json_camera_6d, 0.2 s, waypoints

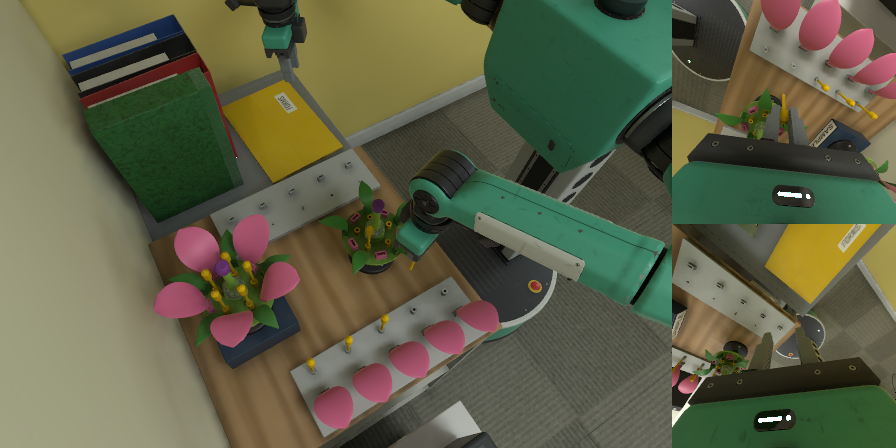R -95 -329 913, 10 49 87, 16 -87 47, 34. L 146 48 766, 0 49 87, -66 65 -37, 13. Base. Camera 1716, -1 -50 -87
{"right": {"position": [-0.095, -0.329, 0.913], "rotation": [-0.982, -0.094, 0.163, 0.161, -0.866, 0.473], "gripper": 0.034}, "left": {"position": [0.146, 0.048, 0.766], "rotation": [0.751, 0.575, -0.326, -0.661, 0.653, -0.371], "gripper": 0.013}, "base": [0.000, 0.000, 0.000]}

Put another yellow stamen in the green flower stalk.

{"right": {"position": [-0.095, -0.329, 0.913], "rotation": [-0.982, -0.096, 0.162, 0.163, -0.864, 0.477], "gripper": 0.034}, "left": {"position": [0.126, 0.000, 0.782], "rotation": [0.892, 0.392, -0.225, -0.452, 0.775, -0.442], "gripper": 0.000}, "base": [0.001, 0.000, 0.000]}
